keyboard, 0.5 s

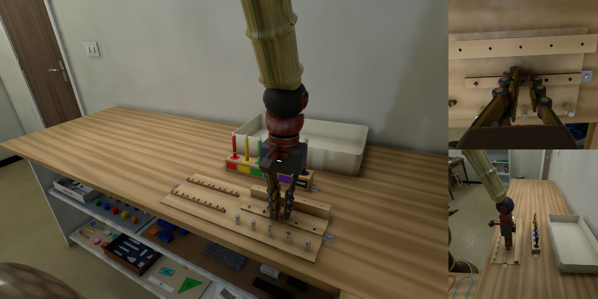R 112 408 485, 0 100 1, 85 0 -53, 16. Base. Camera 436, -3 44 90, 100 7 0

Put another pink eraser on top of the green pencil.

> a1 x16
